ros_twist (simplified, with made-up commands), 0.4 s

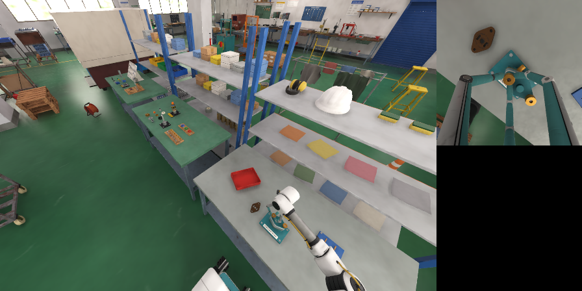R 550 44 965, 0 0 -100, 24 -97 -1, 22, tips 0 -19 198, 15 8 199, -13 9 198. Base. Camera 39 53 1986, 50 50 -71, 71 -71 0

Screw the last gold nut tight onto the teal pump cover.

twist: {linear: {x: 0.000, y: 0.000, z: 0.001}, angular: {x: -0.01, y: -0.01, z: 1.43}}
gripper: {position: 0.028}
thumb: {thumb_x: 0.000, thumb_y: -0.031, thumb_z: 0.008}
index: {index_x: 0.040, index_y: 0.028, index_z: 0.014}
middle: {middle_x: -0.031, middle_y: 0.023, middle_z: 0.010}
cmd_vel: {linear: {x: 0.000, y: 0.000}, angular: {z: 0.000}}
